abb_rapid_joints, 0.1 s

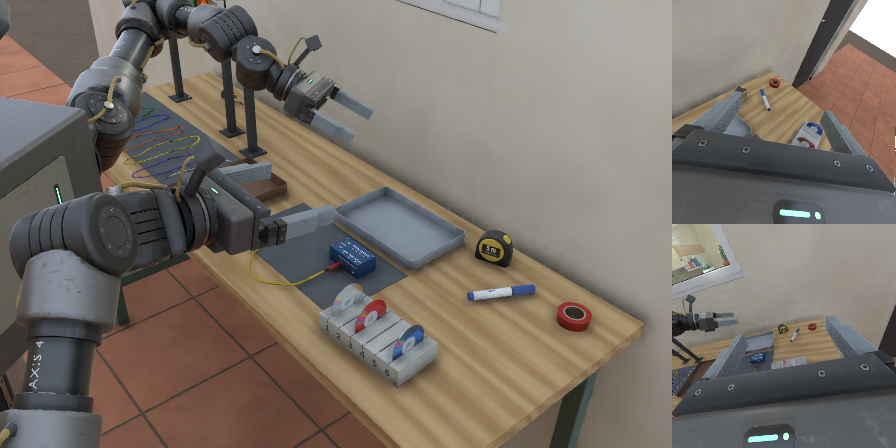R joints 88 19 -48 128 -64 -34 -53, 486 64 447, 52 84 -16, 85 -53 -5, 110. L joints 54 112 -43 140 -33 -19 -55, 447 483 342, 92 -5 -40, -2 -100 8, 110. Torso joints 707. Camera 743 -579 864, -25 79 -56, 95 30 0
T_ROB_R: MoveAbsJ [87.6,19.0,-48.2,127.9,-64.4,-33.8,-52.9], vmax, fine, tool0;
T_ROB_R: g_MoveTo 110.0;
T_ROB_L: MoveAbsJ [54.4,111.5,-42.9,139.8,-32.6,-18.9,-54.8], vmax, fine, tool0;
T_ROB_L: g_MoveTo 110.0;
Set_torso [706.8];

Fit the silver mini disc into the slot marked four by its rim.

T_ROB_R: MoveAbsJ [87.5,19.0,-48.2,127.8,-64.3,-33.8,-53.1], vmax, fine, tool0;
T_ROB_L: MoveAbsJ [45.7,103.1,-30.2,141.5,-44.4,-18.9,-52.0], vmax, fine, tool0;
